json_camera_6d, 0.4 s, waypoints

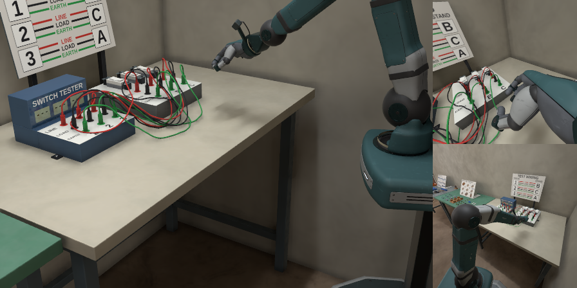R -13 -231 1698, -75 63 18, -6 -35 93, 19, tips 17 23 107, 17 71 108, 6 43 74. Base. Camera 667, -1 -90 -43
{"arm": {"position": [-0.013, -0.231, 1.698], "rotation": [-0.655, -0.693, -0.303, -0.063, -0.349, 0.935], "gripper": 0.019, "thumb": [0.017, 0.023, 0.107], "index": [0.017, 0.071, 0.108], "middle": [0.006, 0.043, 0.074]}, "base": [0.000, 0.000, 0.000]}

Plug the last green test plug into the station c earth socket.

{"arm": {"position": [-0.026, -0.205, 1.622], "rotation": [-0.807, -0.493, -0.327, -0.230, -0.248, 0.941], "gripper": 0.020, "thumb": [0.017, 0.023, 0.107], "index": [0.017, 0.071, 0.108], "middle": [0.006, 0.043, 0.074]}, "base": [0.000, 0.000, 0.000]}
